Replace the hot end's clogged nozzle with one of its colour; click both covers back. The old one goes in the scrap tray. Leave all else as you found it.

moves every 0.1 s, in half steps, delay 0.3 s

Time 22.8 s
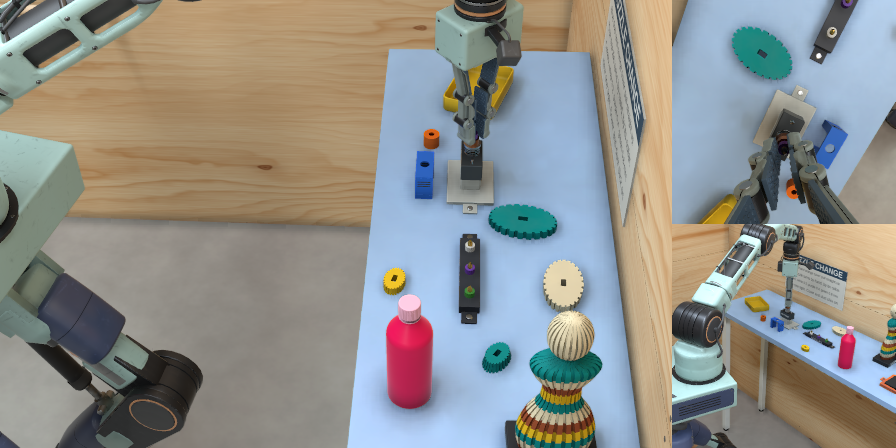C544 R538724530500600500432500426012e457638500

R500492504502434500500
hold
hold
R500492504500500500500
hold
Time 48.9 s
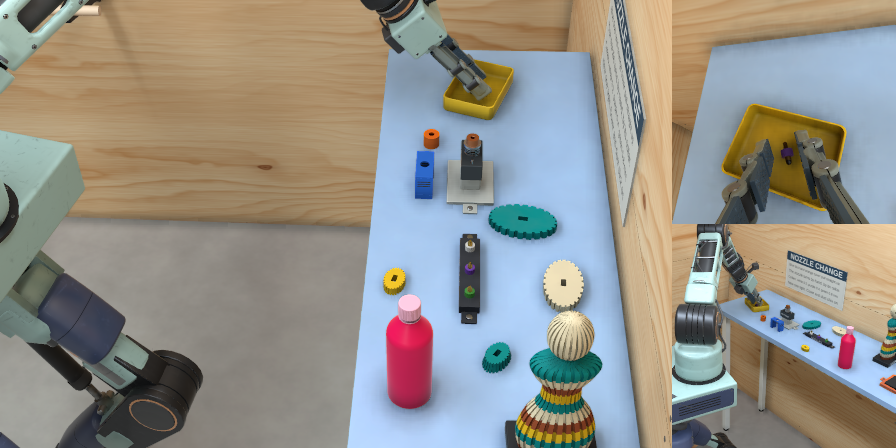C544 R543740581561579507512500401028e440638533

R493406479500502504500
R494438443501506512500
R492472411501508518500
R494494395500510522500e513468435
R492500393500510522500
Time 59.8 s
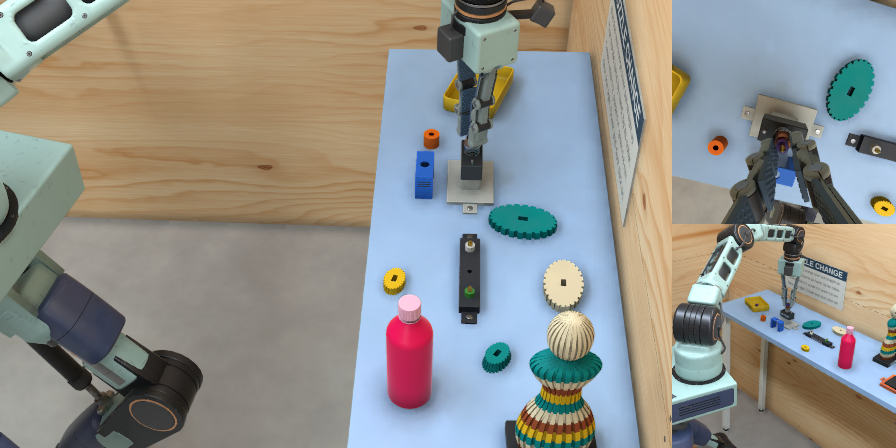C544 R537724530499600500539500408023e452643520

R500498500500412500500
R500498500500394500500
R500498500502390502500
R500500500502388502500
R500500500500388502500
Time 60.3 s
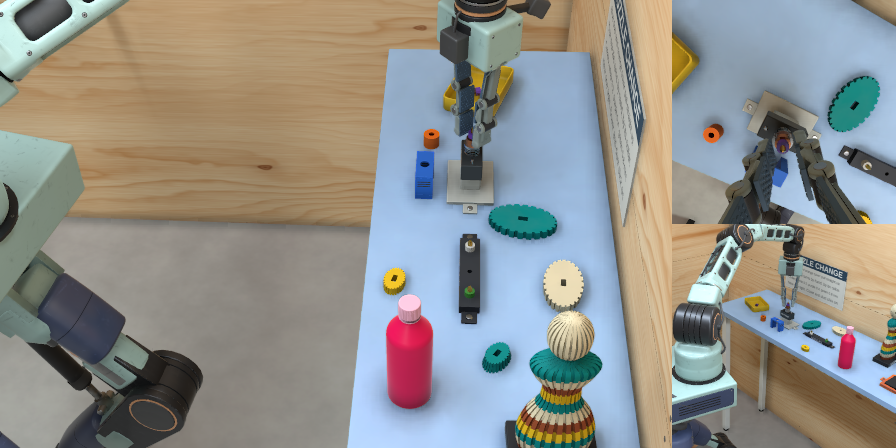C544 R538724530500600499574500433023e452642519

R500500502500388500500
R500500502502388500500
R500500498500390502500
R500500500500390502500
R500500500500388502500
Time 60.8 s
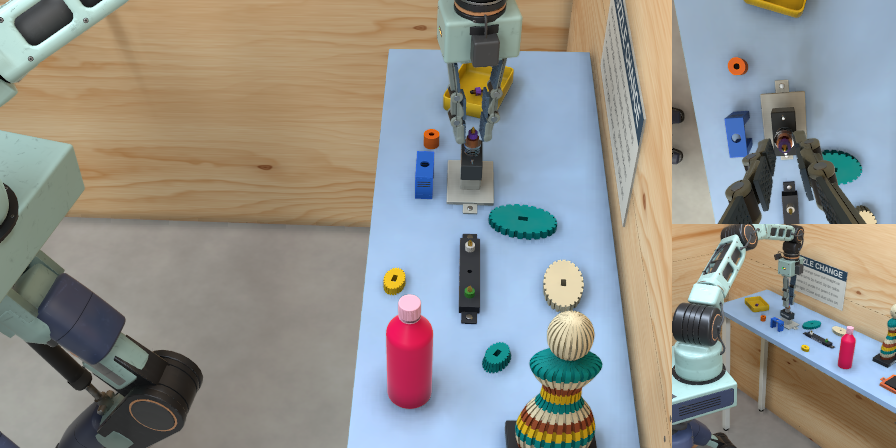C544 R538724531500600500595500531023e452639515

R500498500500388502500e503498490
R500500500500388502500
R500502500502388502500
R500500500502388500500
R500498500500388500500
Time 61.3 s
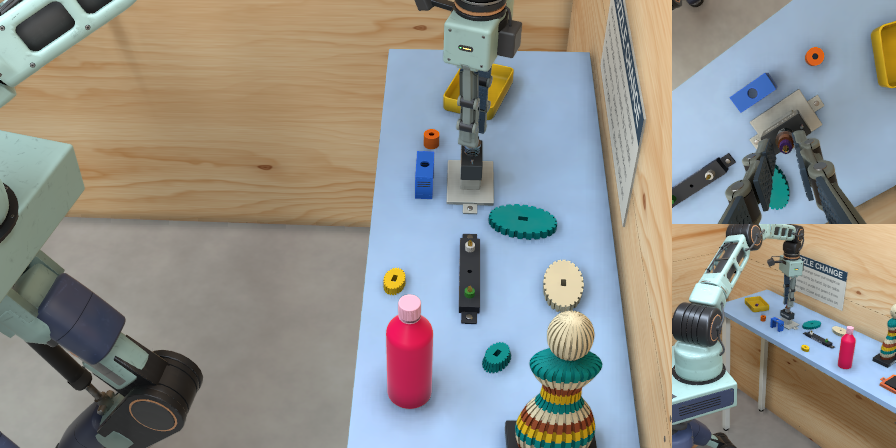C544 R538724530500600499521501598023e454638511

R500500502500390502500
R500502500500390502500
R500502500500388502500
R500498500500388500500
R500500500502390502500
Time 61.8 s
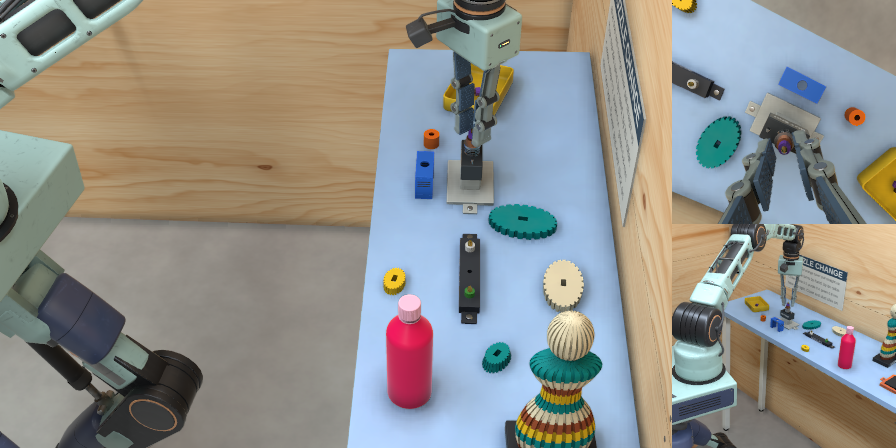C544 R538724530499600499426500568023e455638507

R500500500502388502500e503502490
R500502500500388500500
R500500502500388500500
R500498500500388502500
R500500500500390502495
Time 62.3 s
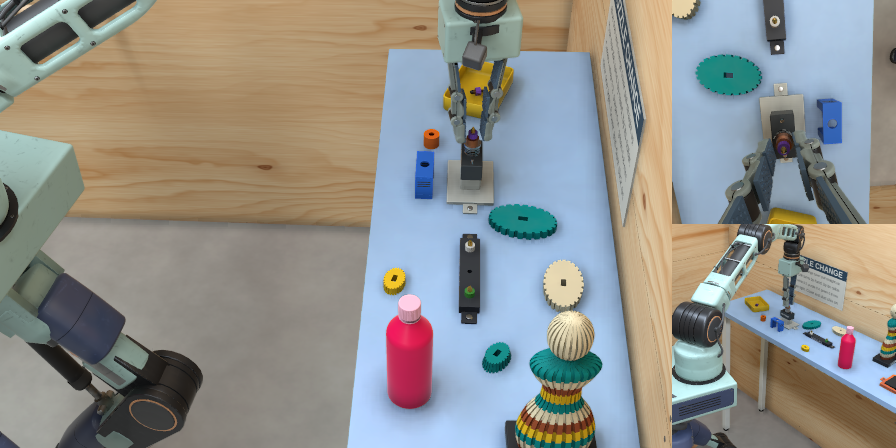C544 R538724530499600500405499470023e456637503

R500500500500388500500
R500500500502396500500
R500500500502434500500
R500500500500476500500
hold
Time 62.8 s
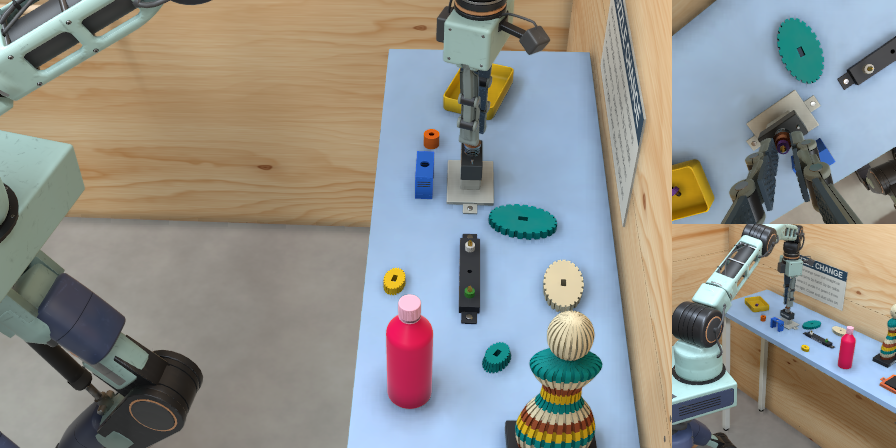C544 R537724531500600499477499403018e458638499

R500500500500500500490
hold
hold
hold
hold
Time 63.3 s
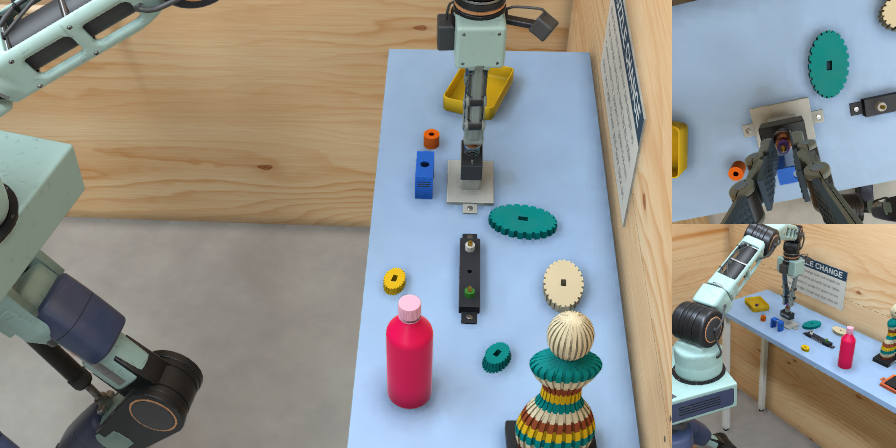C544 R538724530500600500497500400015e458638498

hold
hold
hold
R500502500500546500500
R500502498500594500500
R500502498498612500500
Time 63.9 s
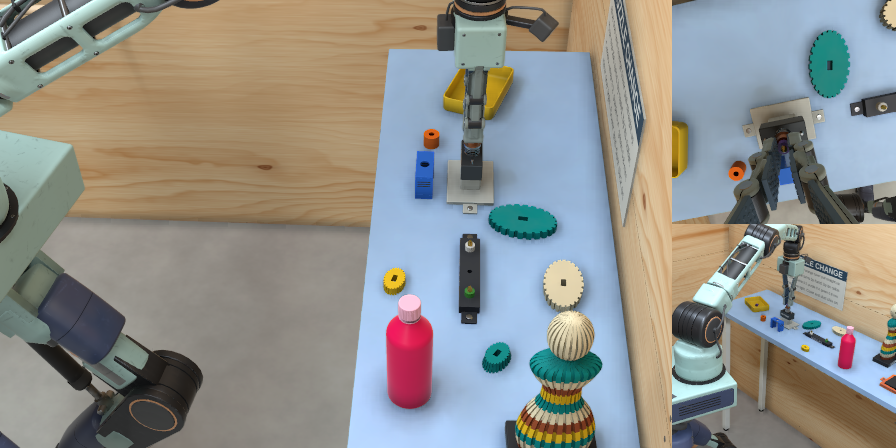C544 R538724531500600500497500400012e458638498

R500504498498610500500
R500504498498610500500
R500504498498610500500
R500504498498612498500
R500504498498610498500
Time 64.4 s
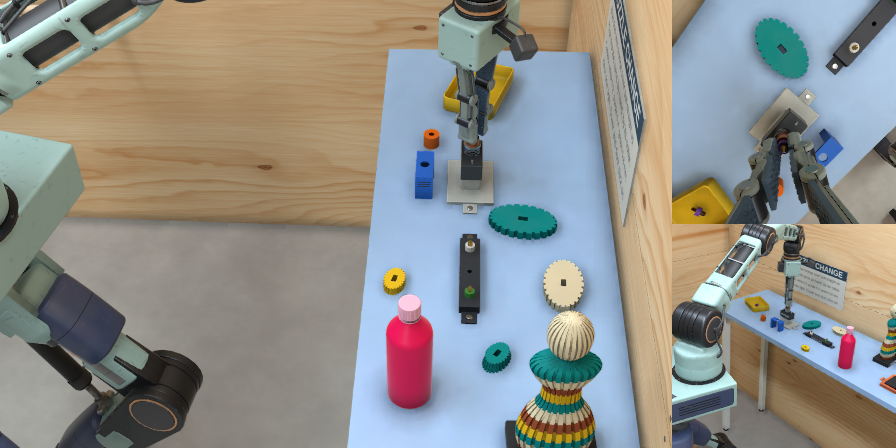C544 R538724531500600500422500437012e457638502

R500504498498612500500
R500504498500612500500
R498504498498612500500
R498504498498610500500e492502523
R498504498498612500500
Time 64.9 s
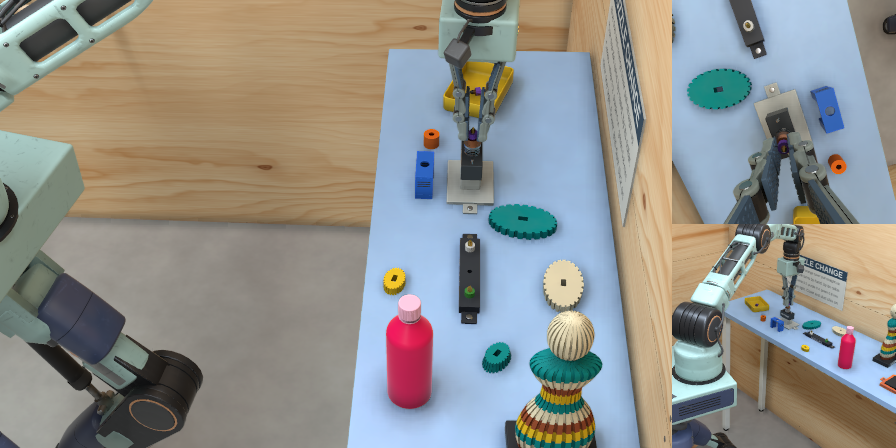C544 R538724531500600500407500536012e455638506

R498504498498612500500
R498504498498610500500
R498504498498610500500
R498504498498612500500
R498504498498612500500
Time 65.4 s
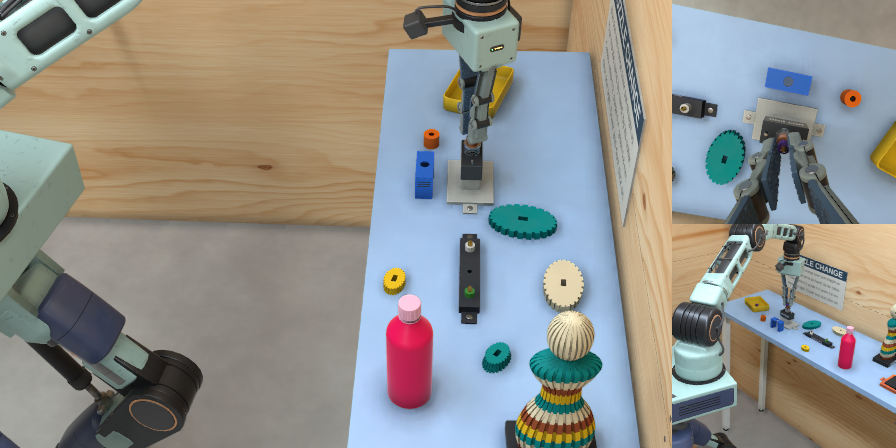C544 R538724531500600500484500599012e454638511

R498504498498612500500
R498504498498612500500
R498504498498612500500
R498504498498612500500
R498504498498610500500e494512522
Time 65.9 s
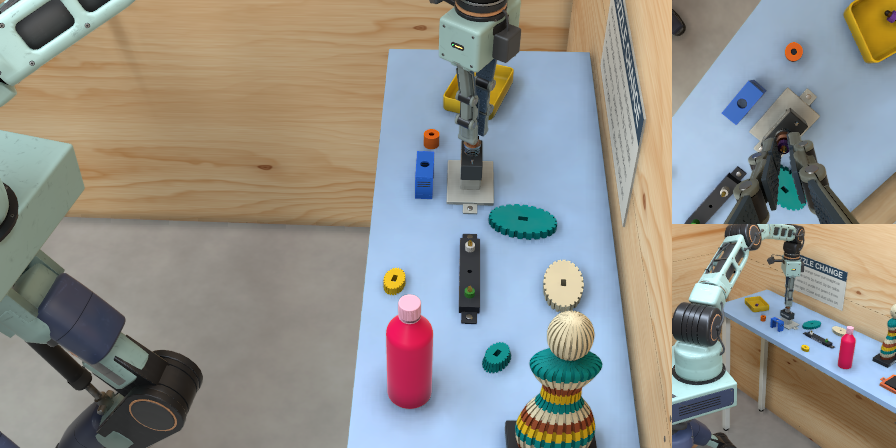C544 R538724531500600500578500563012e453639514

R498504498498610500500
R498504498496612500500
R498504498498612500500
R498504496498610500500
R498504496498602500511
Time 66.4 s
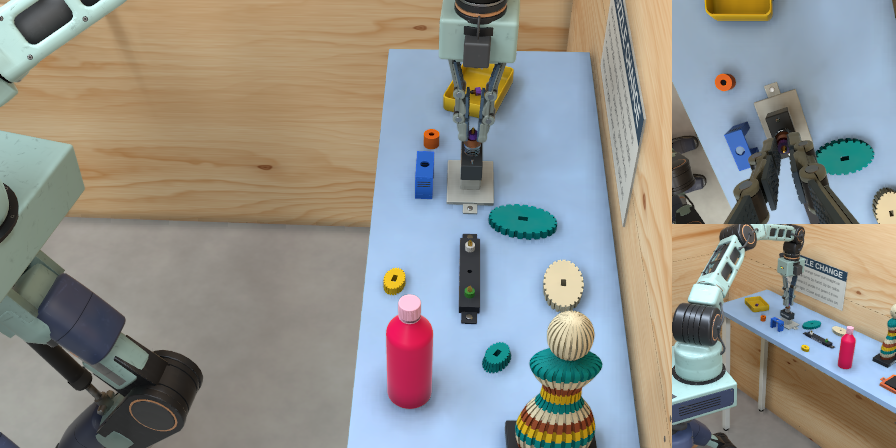C544 R538724531500600500594500465012e452642519

R498502498498566500500
R500502498
hold
R500500500500492500500
R500500500500454500500
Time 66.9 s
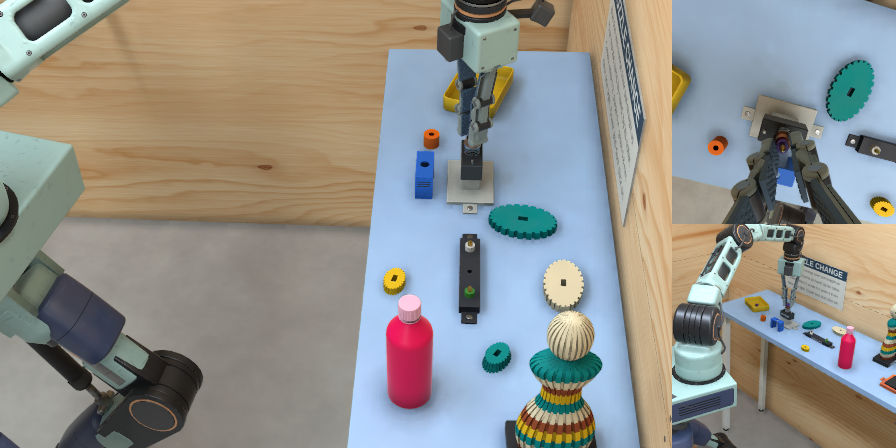C544 R538724530500600500539500408023e451643521

R500498500500412500500
R500498500500392502500
R500498500500388502500
R500502500500388502500
R500500500500390500500e500492494
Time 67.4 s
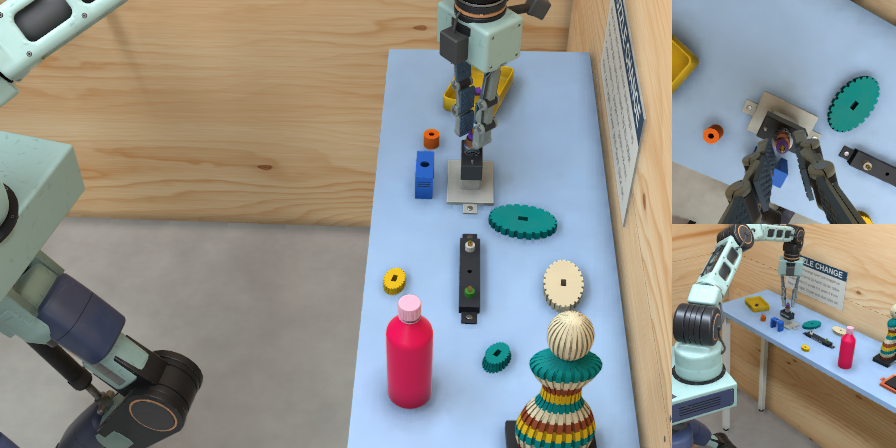C544 R538724530500600500574500433023e452642519

R500500502502390500500
R500498502502388502500
R500500498500388502500
R500500500500390500500
R500500500500388500500
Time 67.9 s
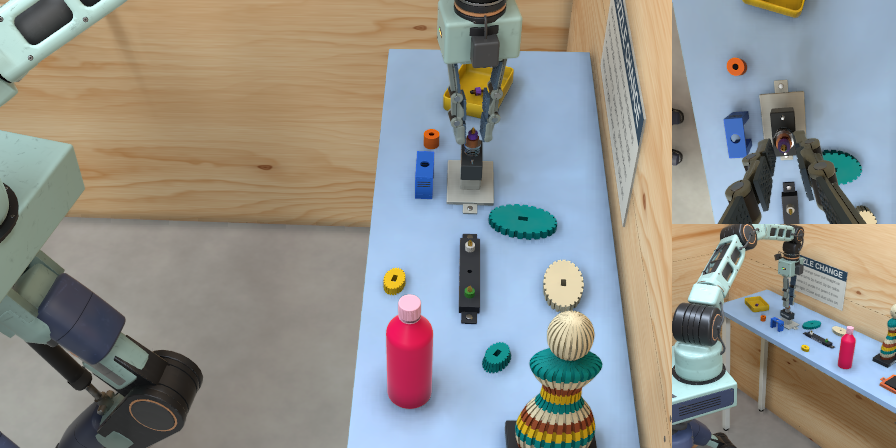C544 R538724531500600500595500531023e453640515

R500500500500388502500
R500500500500388502500
R500500500500390502500
R500500500500388502500
R500500500500388502500e503498490
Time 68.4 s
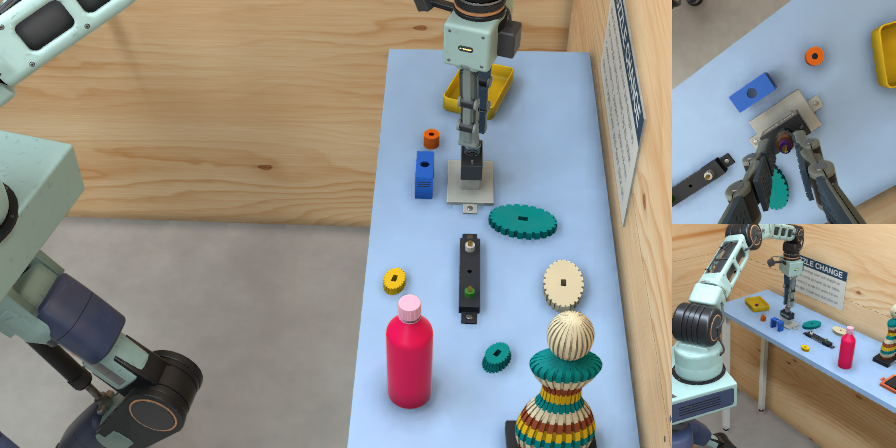C544 R538724530500600499522501598023e454638511

R500500500502388502500
R500500500502390502500
R500500500500388500500
R500500502500388500500
R500500500500388502500
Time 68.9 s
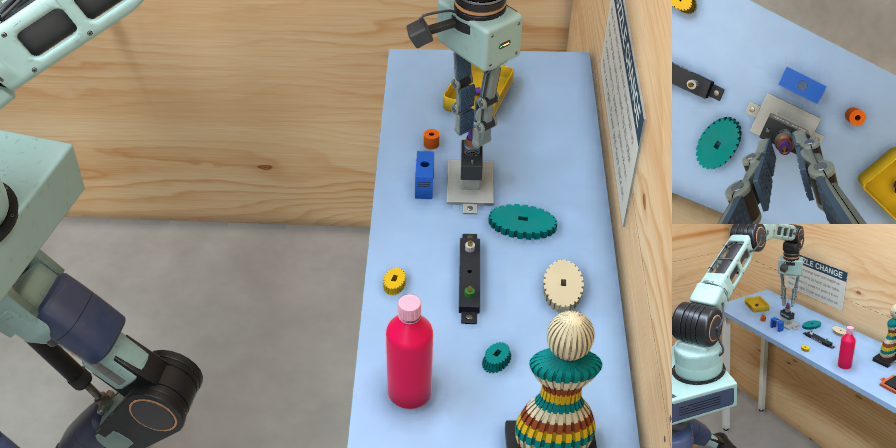C544 R538724530499600499426500568023e455638507

R500502498500388502500
R500500500502388500500
R500498502502390500500
R500500500500388502500
R500502500500388502495
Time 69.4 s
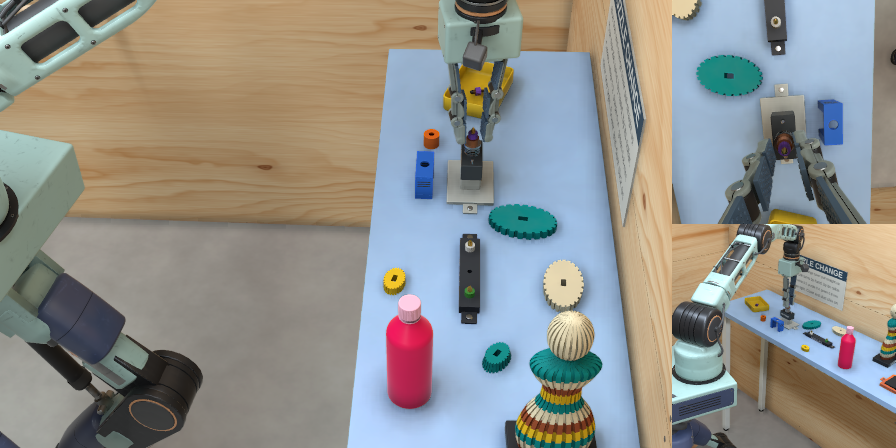C544 R538724530500600499405499470023e456637502

R500502500500388500500
R500498500500396500500e501500492
R500498502500436500500
R500500502500476500500
hold
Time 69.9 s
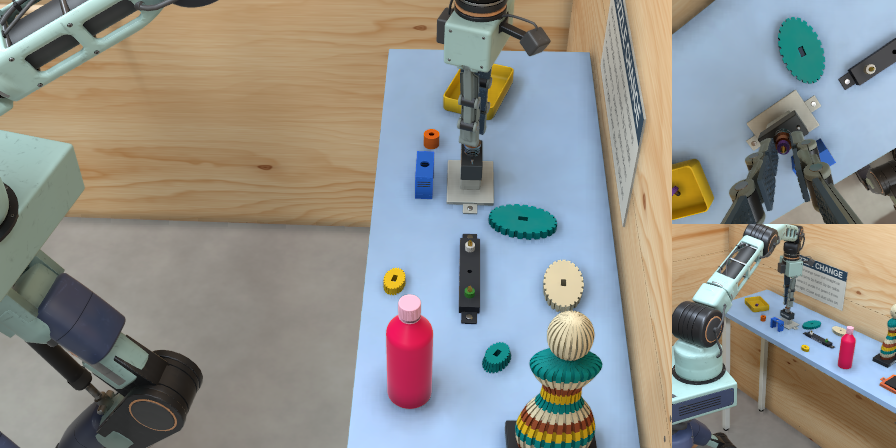C544 R538724530500600499477499403018e458638498

R500500500500500500490
hold
hold
hold
hold
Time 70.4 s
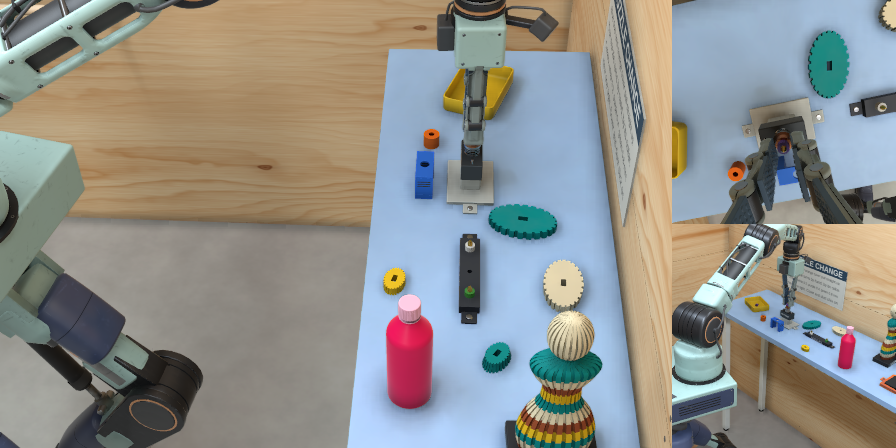C544 R538724531500600499497499400013e458638499

hold
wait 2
R500502498500546500500
R500502498500594500500
R500502498500610500500
R500504498500610498500
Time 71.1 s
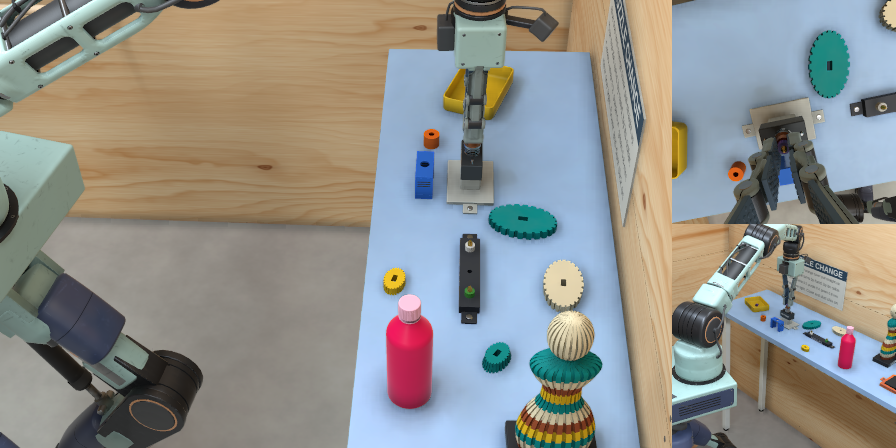C544 R538724531500600499493499400012e458638499

R500504498498612498500
R500504498498612500500
R500504498500610500500
R500504498498610500500
R500504498498612500500
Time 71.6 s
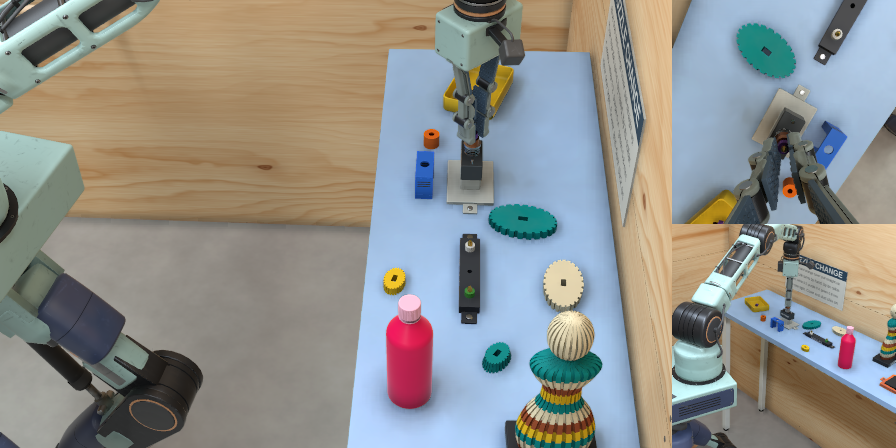C544 R538724531500600500411500455012e456638503

R498504498498612500500
R498504498500612500500
R498504498498612500500
R498504498498610500500e492502525
R498504498498612500500
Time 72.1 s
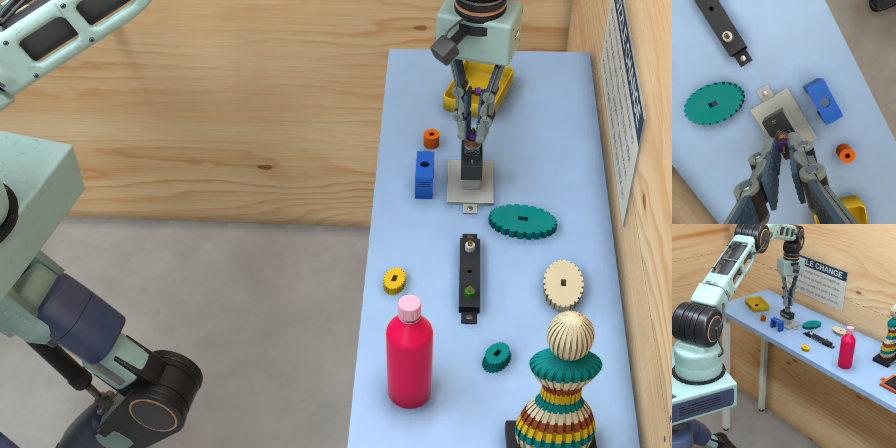C544 R538724531500600500416500555012e455638507

R498504498498612500500
R498504498498612500500
R498504498498610500500
R498504498498610500500
R498504498498612500500
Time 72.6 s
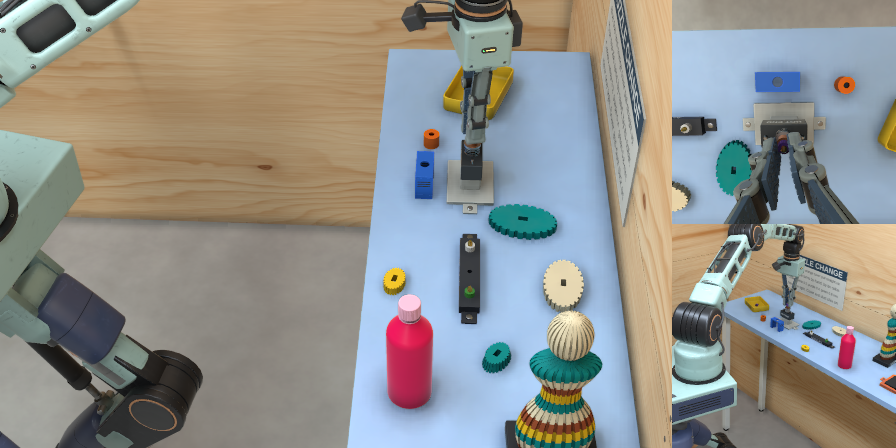C544 R538724531500600500506500600012e454638512

R498504498498612500500
R498504498498612500500
R498504498498612500500
R498504498498612500500
R498504498498612500500
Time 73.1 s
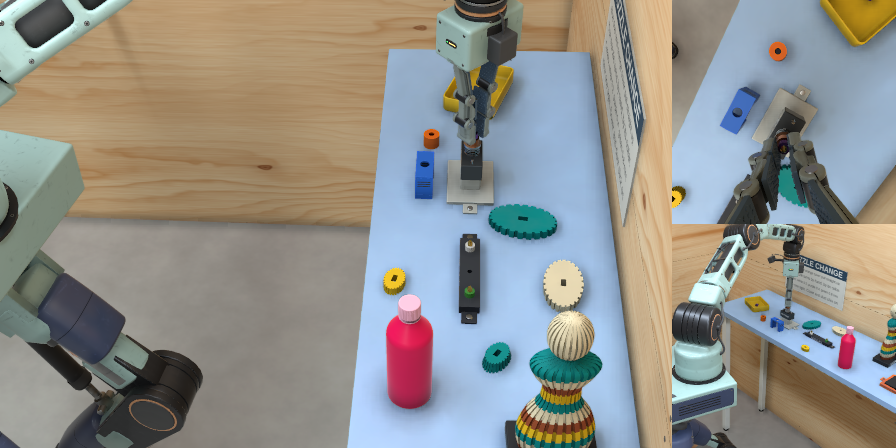C544 R538724531500600500589500546012e453640515

R498504496498612500500
R498504496498610500500e495512520
R498504496498610500500
R498504496496604500511
R498502496498566500500
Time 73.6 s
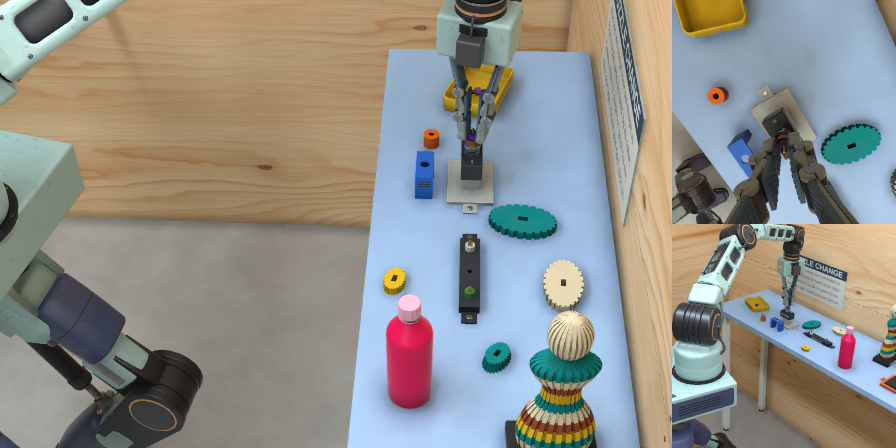C544 R538724531500600500584501446012e452642519

hold
R500500502498504500500
R500500502498492500500
R500500500500452500500
R500500500500412500500
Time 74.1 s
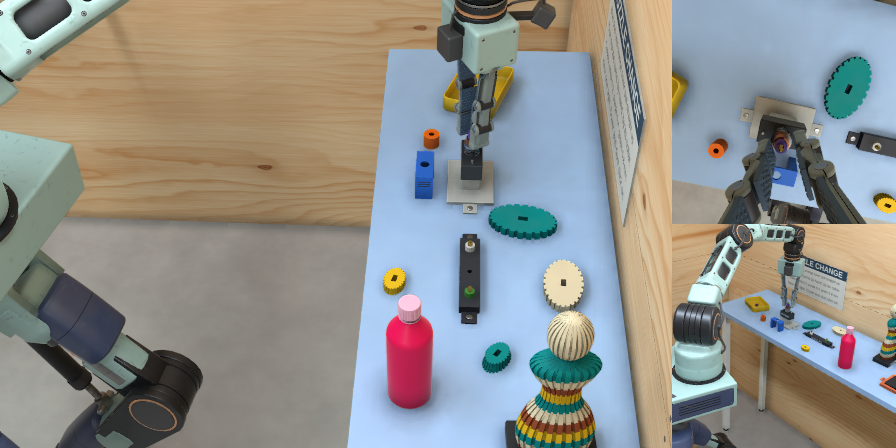C544 R538724530499600500538500408023e451643521

R500500500500392502500
R500498500500388502500
R500498500502388502500
R500500502502390502500
R502500500500388500500
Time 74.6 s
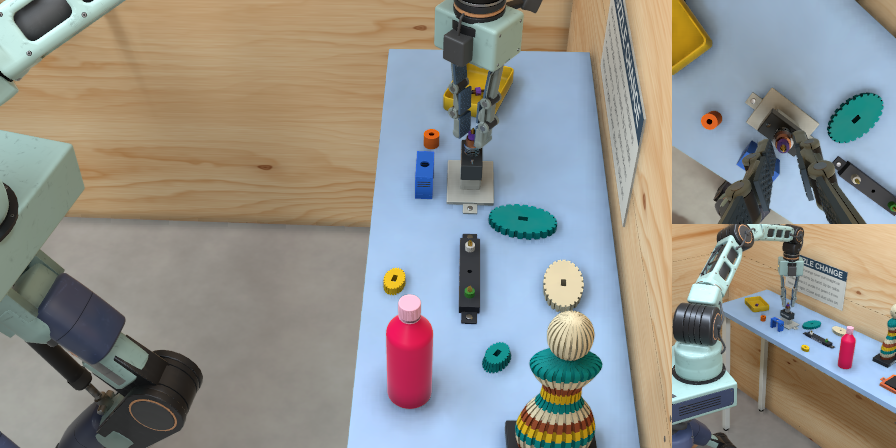C544 R538724530500600499587500450023e452641518

R500500500500388500500e503494492
R498500500500390502500
R500502500500390502500
R500500500502388502500
R500500500502388502500
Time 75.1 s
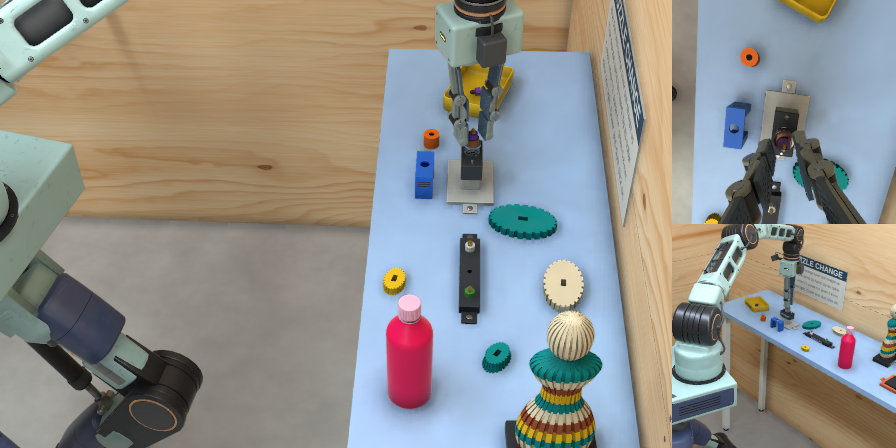C544 R538724530500600499587500550023e453639515

R500500502500388502500
R500498500500390500500
R500498500500390500500
R500500500500390502500
R500502502500388502500e505502490
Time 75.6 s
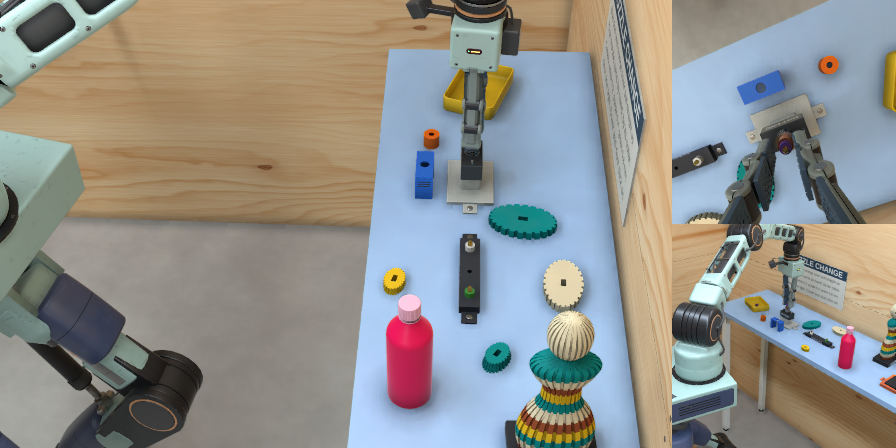C544 R537724531499600499500501600023e454638510

R500502498500388502500
R500500500500390502500
R500500500500388502500
R500500500502388502500
R500498502502390500500
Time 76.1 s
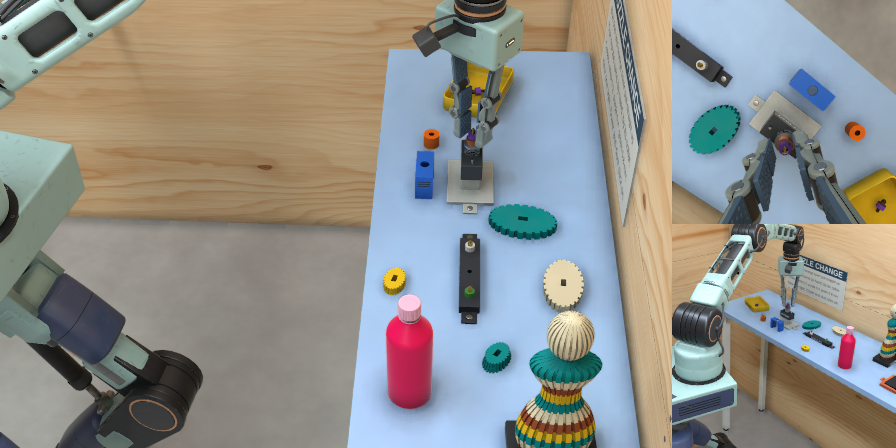C544 R538724530500600499414500551023e455638507

R500500500500390500500
R500500500500388500500
R500500500500388502500
R500500500500390502495
R500500500500390502500
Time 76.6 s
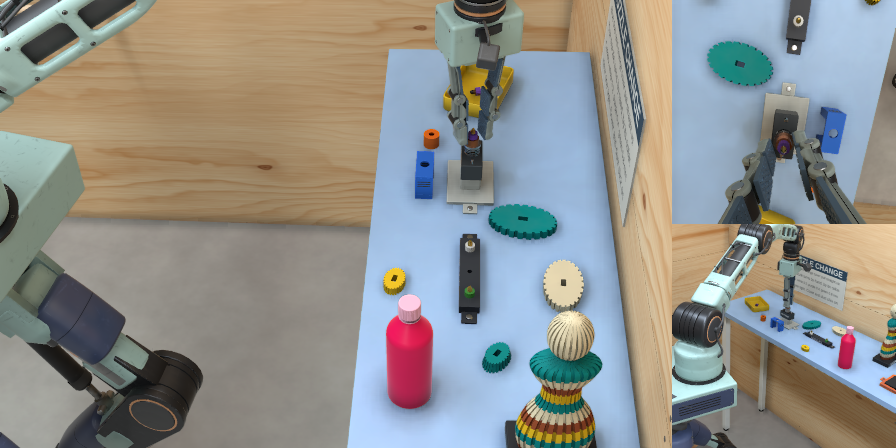C544 R538724531500600499413500451023e457637502

R500500500502396500500
R500500500502434500500
R500500500500476500500
hold
R500500502500500500490
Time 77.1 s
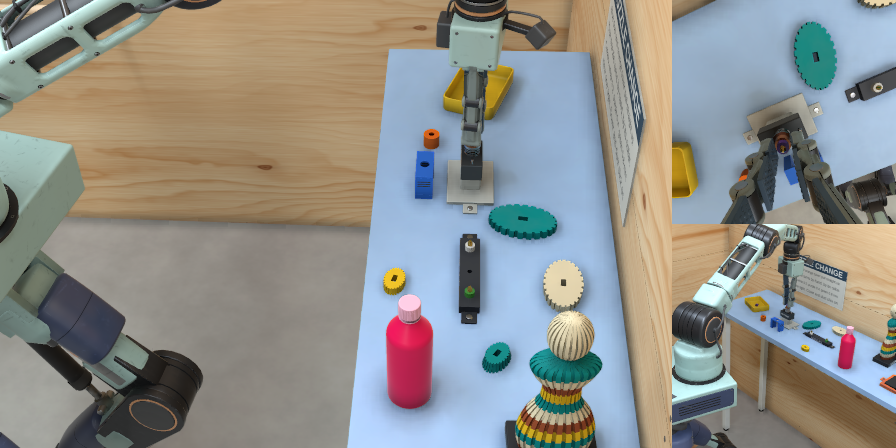C544 R537724530500600500493500400018e458638497

hold
hold
hold
hold
hold
hold
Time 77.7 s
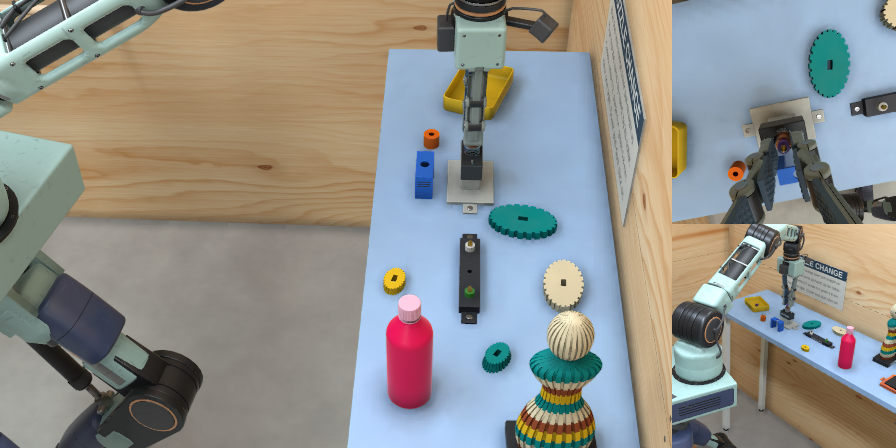C544 R537724531500600499497499400018e458638498

hold
hold
hold
hold
hold
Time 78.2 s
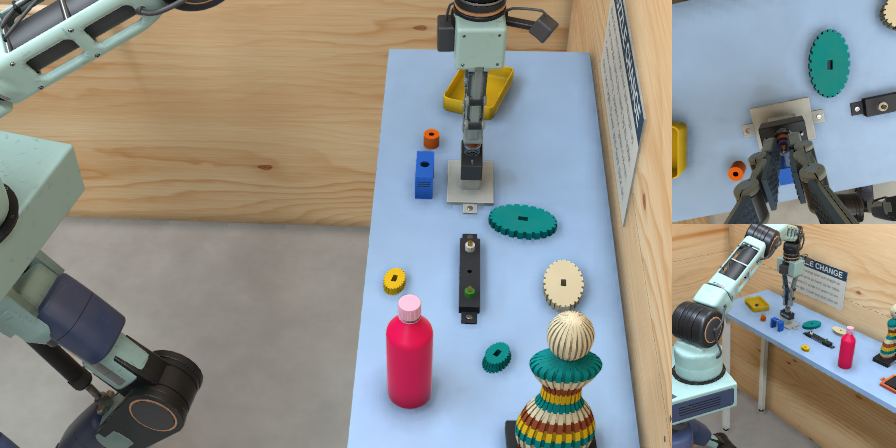C544 R537724531500600499497499400012e458638498

R500500498500546500500e495496514
R500500498500594498500
R500500498498612498500
R500500498498610500500
R500502498500612500500
R500502498498608500500
R500502498498580500500
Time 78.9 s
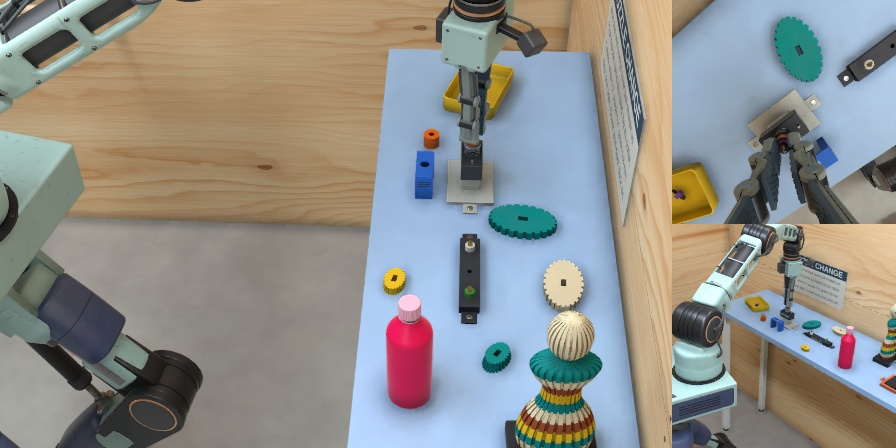C544 R538724531500600500437500422012e457637502

R500500498498554500500
R500500500500486500500
hold
hold
hold
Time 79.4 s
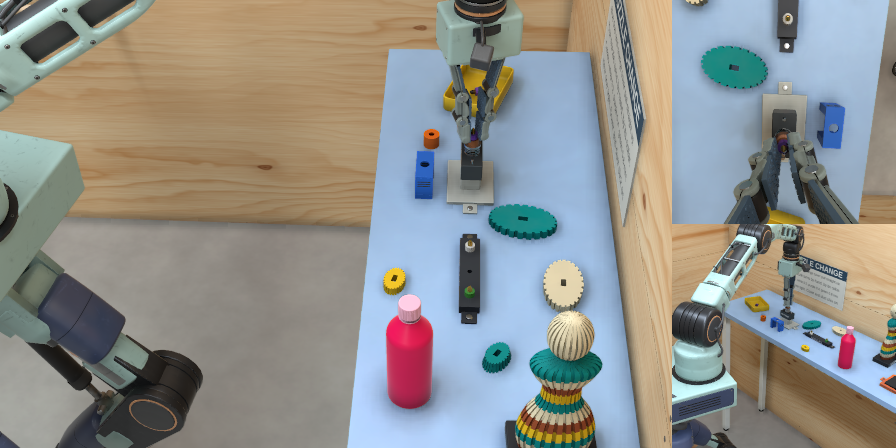C544 R538724531499600500402499482012e456638504

hold
R500500498500526500500
R500500498500554500500
R500502498500564500500
R500502498500562500500
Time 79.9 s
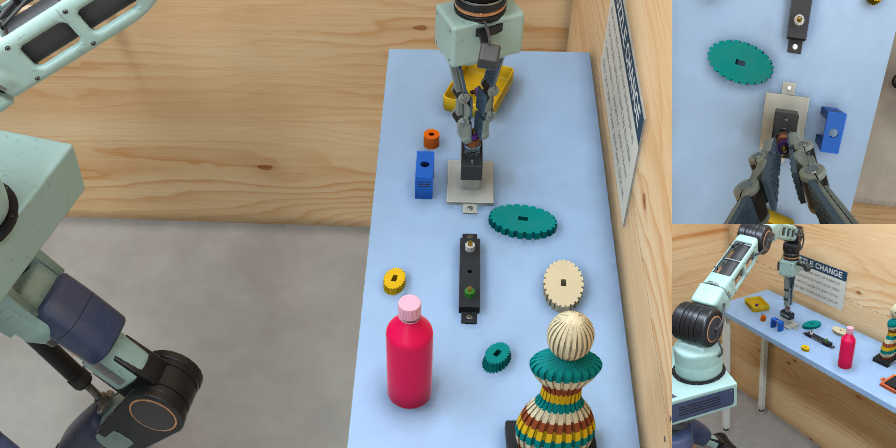C544 R538724531500600500403500476012e456638504

R500502498500538500500
hold
hold
R500500498498502500515
hold
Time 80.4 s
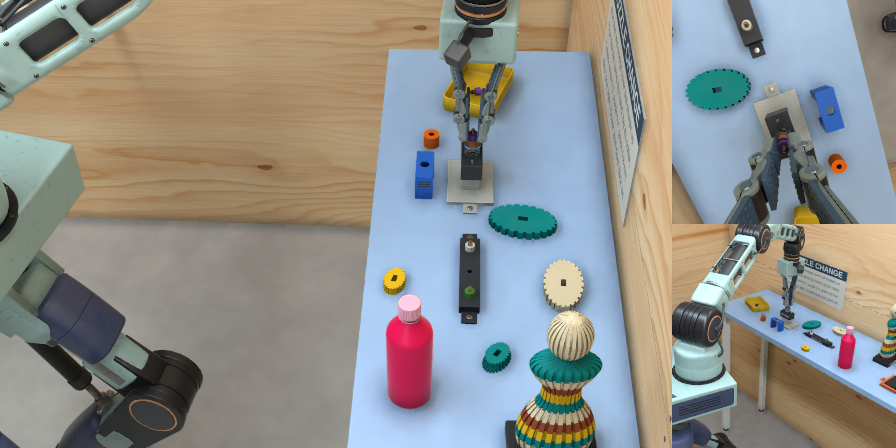C544 R538724531500600501401499517012e456638505

R500500502500500500500
hold
R500500502500494500500
R500498502500466500500
R500498500500436500500
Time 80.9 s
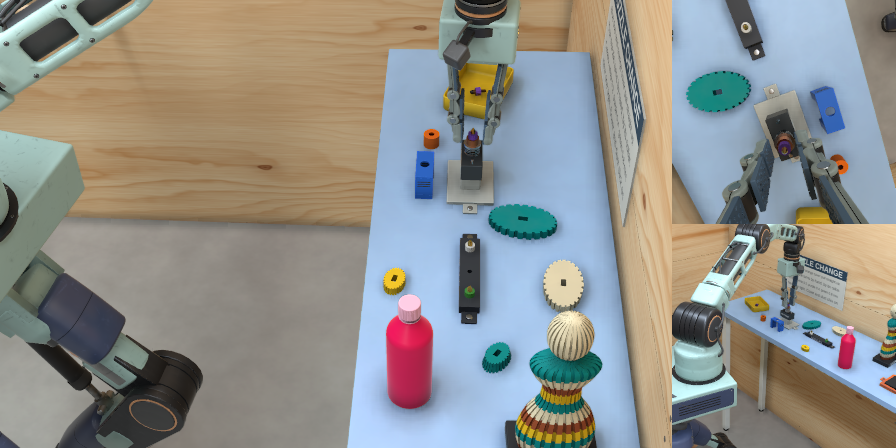C544 R538724530500600500402500518027e456638505

R500498500502422500500
R500496502500424500500
R500482500498452498500
R498470504496480494503
R491468507489492489500
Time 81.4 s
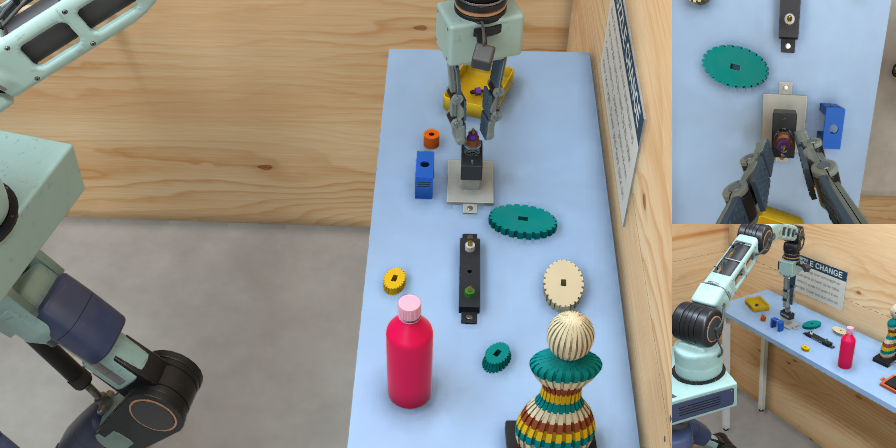C544 R538724531500600500406500465027e456637503

R487474513481492485506
R483484517475490482500
R481492517473488482503
R481498519473484482500
R483498519475482480503
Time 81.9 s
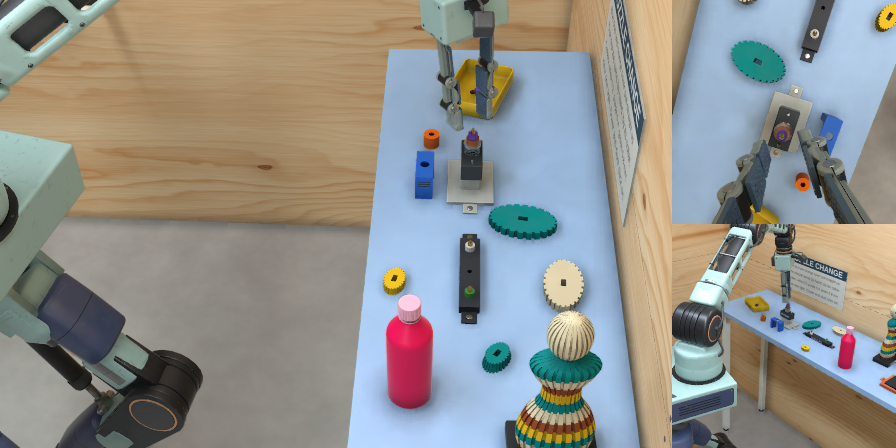C544 R535717533511599487412504452034e449628508

R481498519477480480500
R481498519477478482503e451476543
R481500519479476482500e451480541
R480502521481474483503
R478504520483472483500
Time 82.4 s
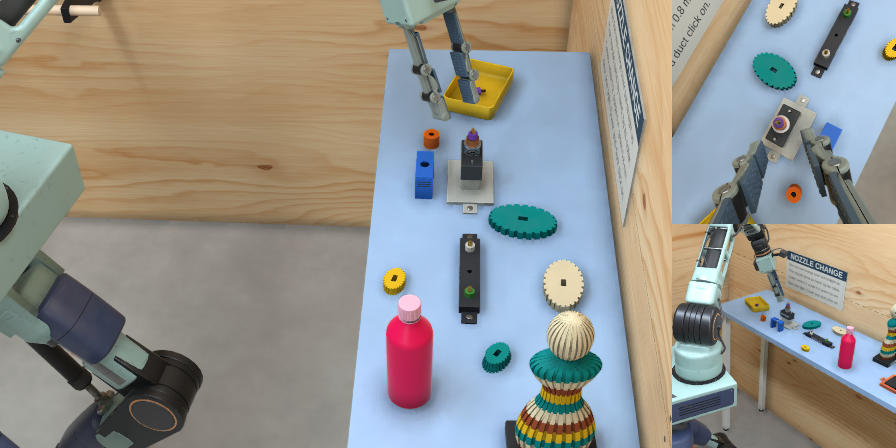C544 R530717538532590469423506436044e437621520

R480506521485472485500
R478512520487470487500
R478520522487468487500
R476526524489468489500
R476530524490468493500
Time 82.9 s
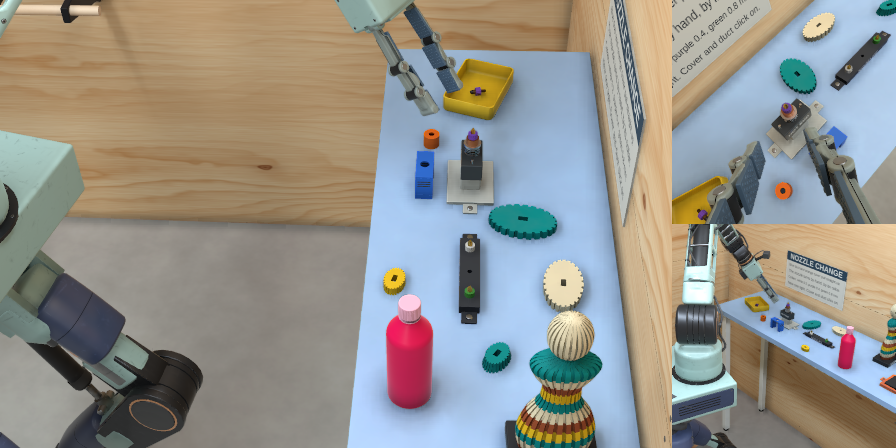C544 R525718543553578468443505418047e425616527

R476534522494466496500
R474536524496464498500
R474536524496466500500
R474534524498470502500
R481526517500478502500
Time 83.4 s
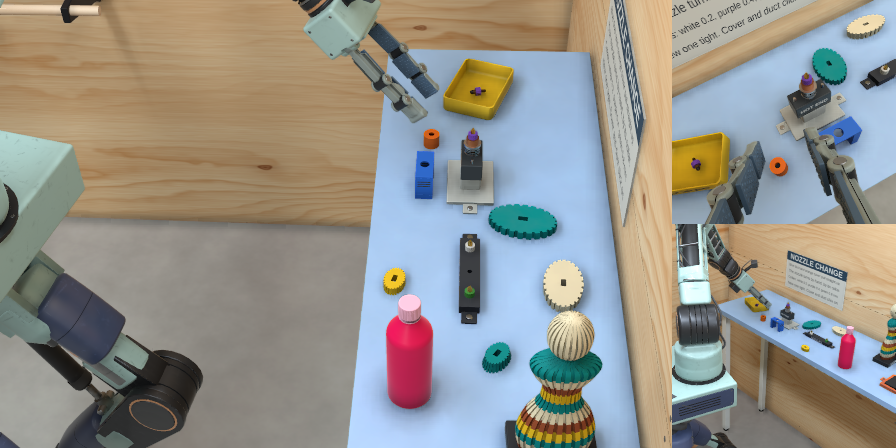C544 R519727550567572482472501404047e416615534

R487518509500484502500
R494510506
hold
hold
R512510497500500500497
